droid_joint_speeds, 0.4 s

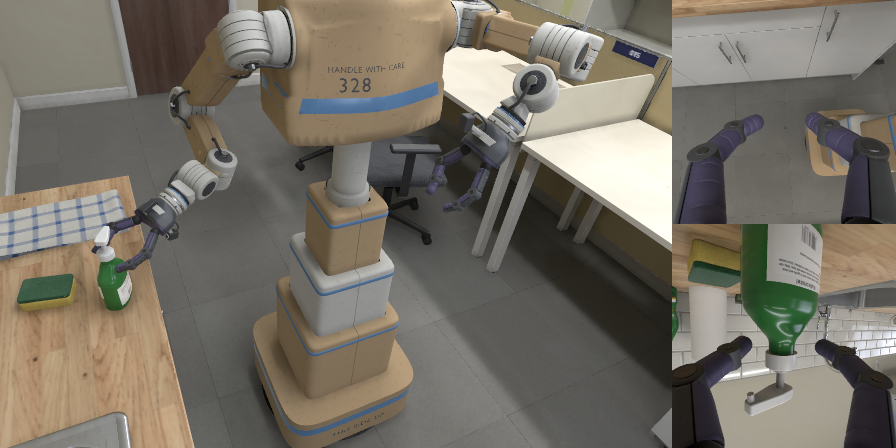R joints -47 18 4 124 63 -27 -71, 170 -614 114, 44 -85 -31, 89 46 0, 60, tips 0 -39 146, 0 38 146. L joints 94 9 -74 76 -72 14 160, 423 -47 294, -2 -60 -80, -100 3 0, 40, tips 0 29 146, 0 -27 147. Torso joints 656. Camera 960 -550 776, -69 37 -62, 43 90 7

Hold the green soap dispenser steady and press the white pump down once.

[-0.13, -0.28, -0.21, 0.23, 0.13, 0.29, -0.26, 0.52, 0.000, 0.000, 0.000, 0.000, 0.000, 0.000, 0.00, 0.00, 0.00, 0.00, 0.00, 0.00, 0.00, 0.69, 0.000, 0.000, 0.000, 0.000, 0.000, 0.000, 0.000]
